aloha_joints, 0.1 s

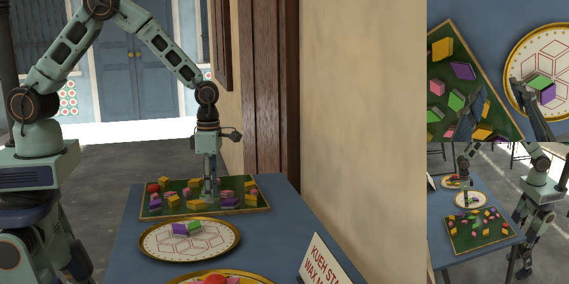R joints 17 39 10 103 -10 40 10, 515 -86 83, -1 -1 -100, -21 -98 1, 50. Torso joints 428. Base. Camera 489 -1303 524, 3 97 -24, 100 -5 -5
[0.301, 0.674, 0.169, 1.798, -0.182, 0.694, 0.182, 0.36, 0.428, 0.000, 0.000, 0.000]

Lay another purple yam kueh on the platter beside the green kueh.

[0.234, 0.725, 0.181, 1.701, -0.188, 0.735, 0.204, 0.36, 0.428, 0.000, 0.000, 0.000]
